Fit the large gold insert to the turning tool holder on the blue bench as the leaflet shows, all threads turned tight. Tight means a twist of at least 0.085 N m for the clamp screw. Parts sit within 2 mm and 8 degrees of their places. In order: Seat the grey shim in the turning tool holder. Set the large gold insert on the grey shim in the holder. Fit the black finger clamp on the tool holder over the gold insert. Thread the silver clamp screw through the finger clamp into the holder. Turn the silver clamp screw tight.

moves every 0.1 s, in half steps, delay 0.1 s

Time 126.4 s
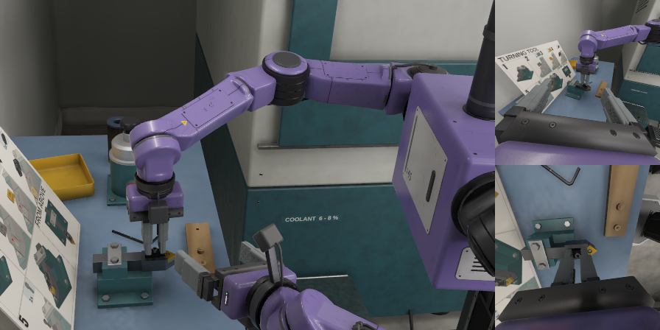C529 R471689499500600500593500538015e528624561 L499641437446518582584518551094e608639367

R500500500500362500500
R500500500500362500500
R500500500500362500500
R500498500500362500500
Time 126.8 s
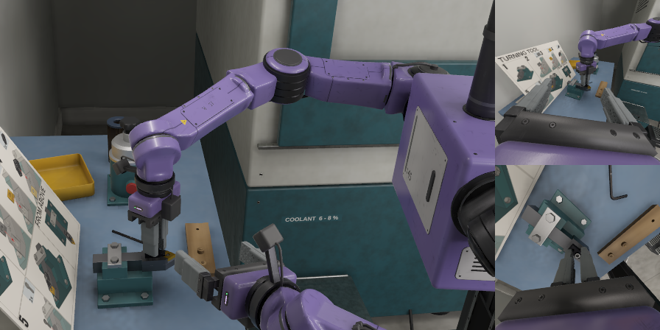C529 R471689499500600500539500592015e528622561 L499641437446518582584518551094e608639367

R500500500500362500500
R500500500500362500500
R500498500500362500500
R500498500500362500500
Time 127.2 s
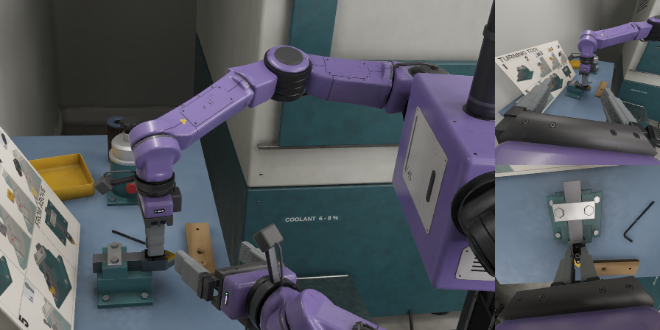C529 R471689499500600500462500592015e528621560 L499641437446518582584518551094e608639367

R502498500500362500500
R502500500500362500500
R500500500500366500500
R500500500500374500500
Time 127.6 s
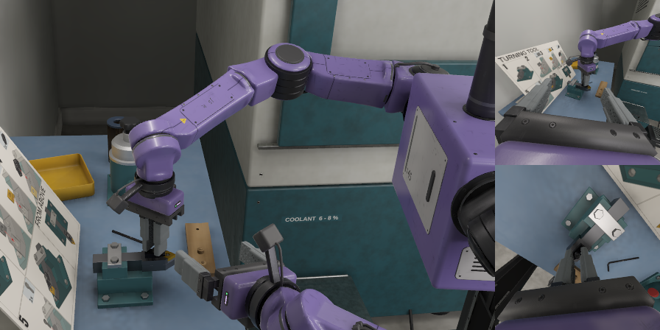C529 R471688499500600500408500538015e528620560 L499641437446518582584518551094e608639367

R500500500500400500500
R500500500500440500500
R500500500500472500500
hold
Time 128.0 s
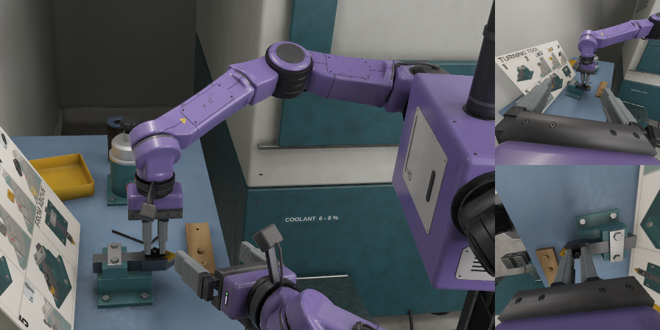C529 R471689499500600500402500479015e528619559 L499641437446518582584518551094e608639367

hold
hold
R500498500500502500484
hold
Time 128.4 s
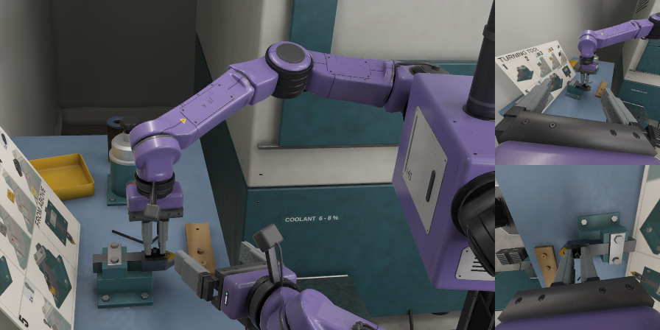C529 R471689499500600500403500475015e528619559 L499641437446518582584518551094e608639367

hold
hold
R500500502500504500500
R500500502500534500500
R500500502500570500500
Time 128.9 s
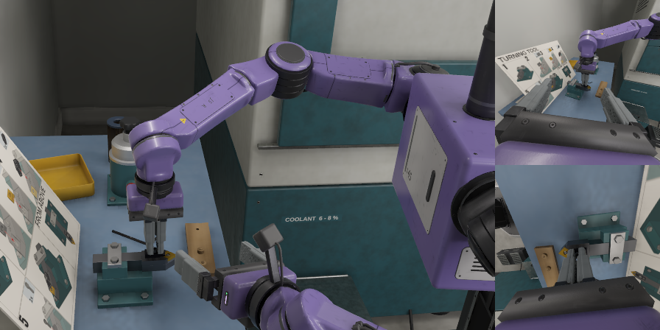C529 R471689499500600500403500476007e528619559 L499641437446518582584518551094e608639367

R500500500500602500500
R500500500500618500500
R500500500500626500500
R500500500500630500500
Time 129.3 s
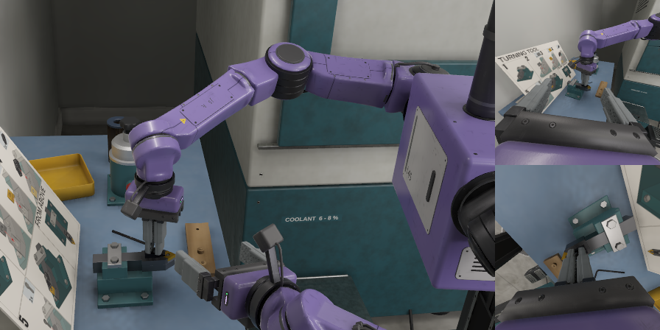C529 R471689499500600500403500524007e528620559 L499641437446518582584518551094e608639367

R500500500500632500500
R500500500500632500500
R500500500500632500500
R500500500500632500500
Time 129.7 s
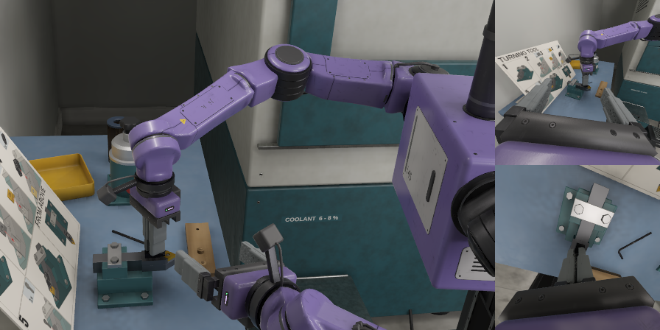C529 R471689499500600500445500583007e528621560 L499641437446518582584518551094e608639367

R500500500500632500500
R500500500500632500500
R500500500500632500500
R500500500500632500500
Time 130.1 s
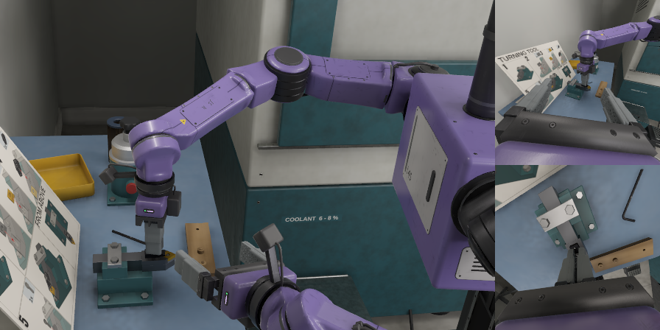C529 R471689499500600500517500599007e528622560 L499641437446518582584518551094e608639367

R500500500500632500500
R500500500500632500500
R500500500500632500500
R500500500500630500500
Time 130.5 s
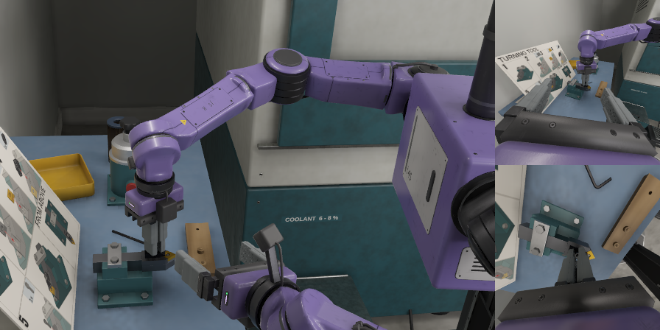C529 R471689499500600500580500560007e528623561 L499641437446518582584518551094e608639367

R500500500500622500500
R500500500500610500500e499518504
R500500500500592500500
R500500500500576500500
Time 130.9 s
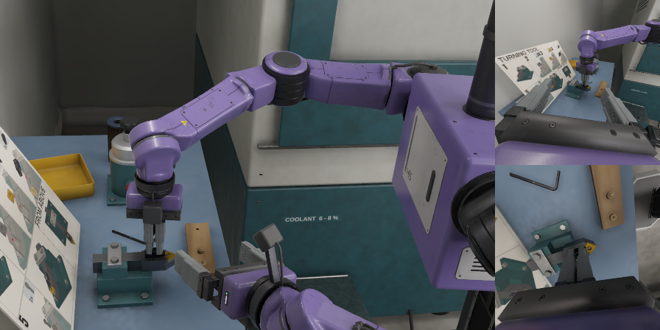C529 R471689499500600500600500494007e527625561 L499641437446518582584518551094e608639367

R500500500500558500500
R500500500500548500500
R500500500500538500500
R500500500500530500500
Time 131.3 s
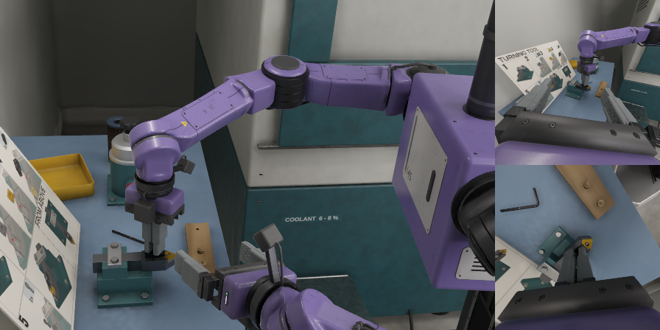C529 R471689499500600500591500458007e527626561 L499641437446518582584518551094e608639367

R500500500500524500500
R500500500500522500500
R500500500500520500500
R500500500500520500500
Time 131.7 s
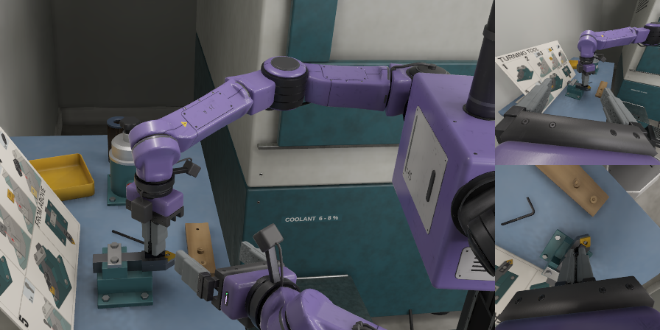C529 R471689499500600500583500445007e527627561 L499641437446518582584518551094e608639367

R500500500500520500500
R500500500500520502500
R500500500500518502500
R500500500500516500500
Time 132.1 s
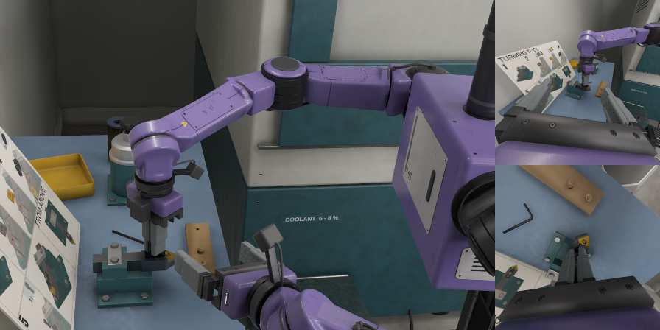C529 R471689499500600500577500436008e527627561 L499641437446518582584518551094e608639367

R500500500500514500500
R500500500500514500500
hold
hold
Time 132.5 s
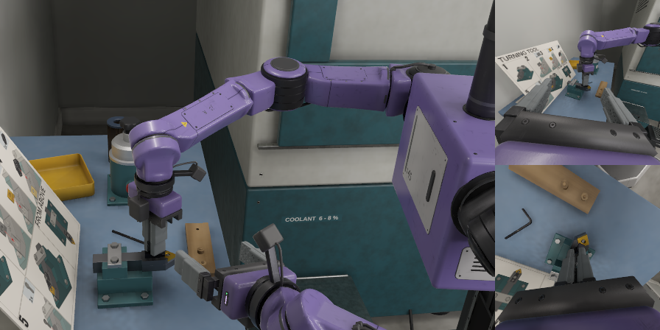C529 R471689499500600500572500430008e527627561 L499641437446518582584518551094e608639367

hold
hold
R500488500500502500540
R500476500500502500540
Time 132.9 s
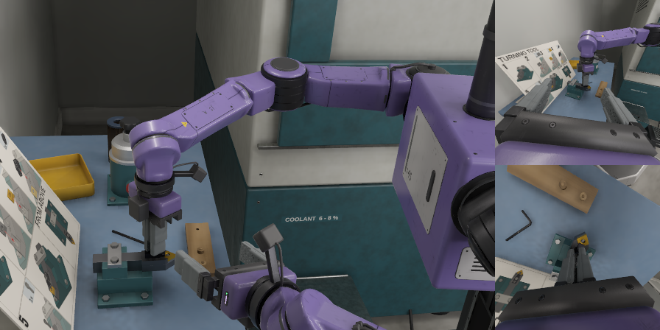C529 R471689499500600500570500429008e527627561 L499641437446518582584518551094e608639367

R504458501500500500531
R510444502500500500500
R532430505
R553426509
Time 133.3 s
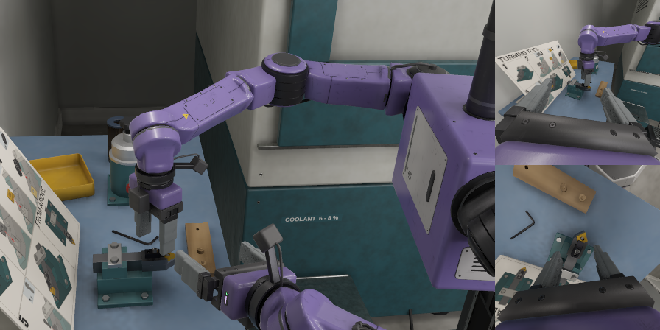C529 R472683499500600500570500429060e527624562 L499641437446518582584518551094e608639367

R573436514
R581452515
R568468515
R553482511
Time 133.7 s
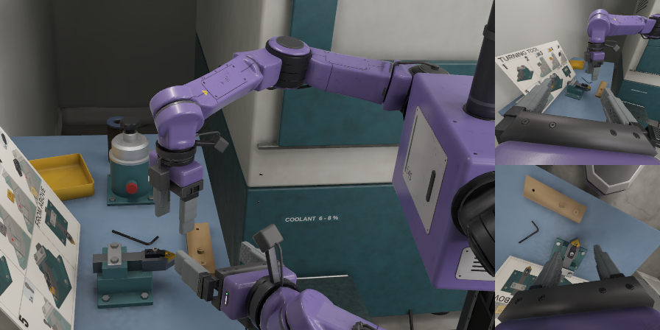C529 R482672501500600500570500429060e529618571 L499641437446518582584518551094e608639367

R531490507
hold
hold
hold
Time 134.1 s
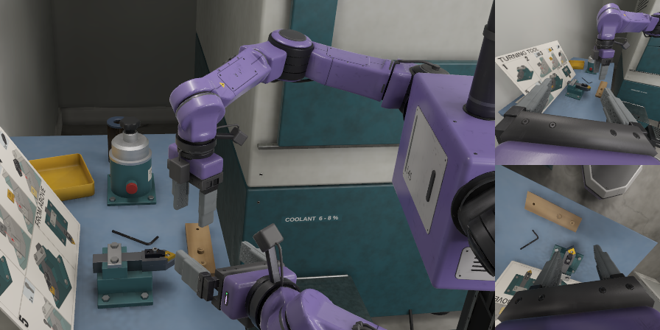C529 R488670503500600500570500429060e530617576 L499641437446518582584518551094e608639367

hold
hold
hold
hold
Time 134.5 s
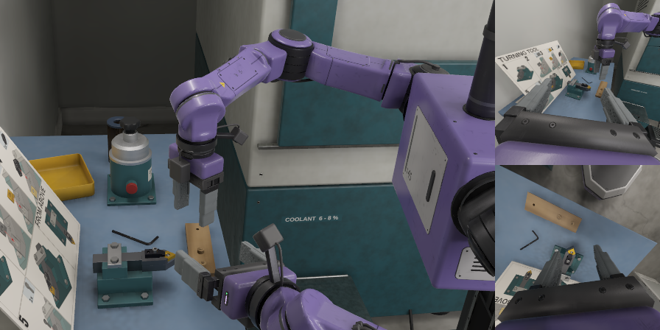C529 R488670503500600500570500429060e530617576 L499641437446518582584518551094e608639367

hold
hold
hold
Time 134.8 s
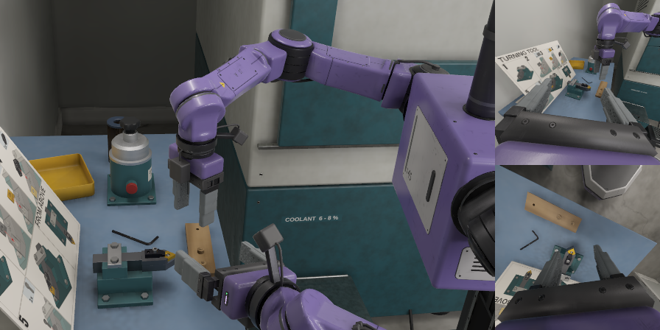C529 R488670503500600500570500429060e530617576 L499641437446518582584518551094e608639367

hold
hold
hold
R500500500
done
